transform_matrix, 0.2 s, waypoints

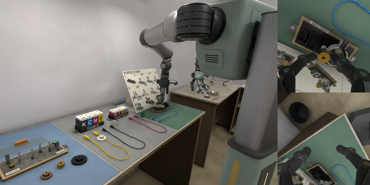R 462 -313 147, 1 0 -100, -98 18 -1, 50, tips 0 -35 145, 23 103 129, 0 33 147, -23 101 131. L 540 -65 86, 0 -2 -100, -70 71 -2, 29, tips 0 24 145, 23 -103 129, 0 -22 147, -23 -102 129. Base. Camera -362 702 427, 82 -51 -26, -51 -86 7
right matrix: -0.180 -0.984 0.012 0.462 -0.984 0.180 0.002 -0.313 -0.004 -0.011 -1.000 0.147; gripper: 0.050; thumb: 0.000 -0.035 0.145; index: 0.023 0.103 0.129; middle: 0.000 0.033 0.147; ring: -0.023 0.101 0.131
left matrix: -0.710 -0.705 0.004 0.540 -0.704 0.709 -0.019 -0.065 0.011 -0.016 -1.000 0.086; gripper: 0.029; thumb: 0.000 0.024 0.145; index: 0.023 -0.103 0.129; middle: 0.000 -0.022 0.147; ring: -0.023 -0.102 0.129
base: 0.000 0.000 0.000

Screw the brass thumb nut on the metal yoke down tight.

right matrix: -0.180 -0.984 0.012 0.463 -0.984 0.180 0.003 -0.313 -0.005 -0.011 -1.000 0.147; middle: 0.000 0.032 0.147; ring: -0.023 0.102 0.130
left matrix: -0.855 -0.519 0.005 0.540 -0.519 0.854 -0.017 -0.064 0.005 -0.017 -1.000 0.086; gripper: 0.007; thumb: 0.000 0.018 0.144; index: 0.023 -0.103 0.130; middle: 0.000 -0.017 0.147; ring: -0.023 -0.103 0.129
